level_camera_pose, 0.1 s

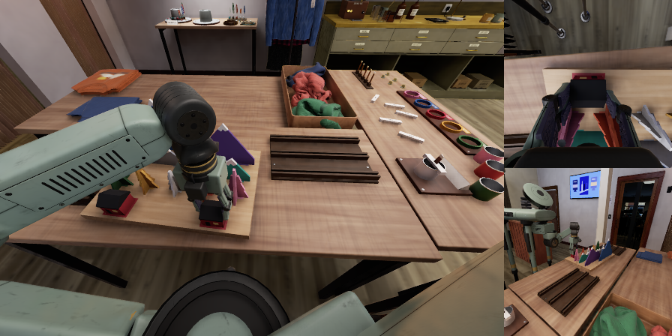R -94 380 229, 0 100 0, -99 0 13, 56. Base. Camera 1308, 0 73 68, 100 0 0
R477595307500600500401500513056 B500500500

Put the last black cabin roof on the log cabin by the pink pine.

R477596307500600500401500513046
